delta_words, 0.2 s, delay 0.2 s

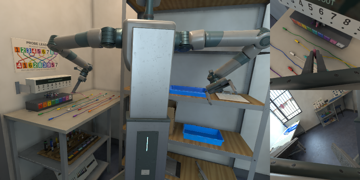R 508 188 804, -25 33 -91, -69 60 41, 128. L -552 305 1305, -46 87 -18, -34 1 94, 10. Base. Camera 1235, 1 20 98, 100 -4 0

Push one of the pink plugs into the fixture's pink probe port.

R right 0 L left 19 down 31 away 31 tipaway 1 cw 20 close 10 B500500500
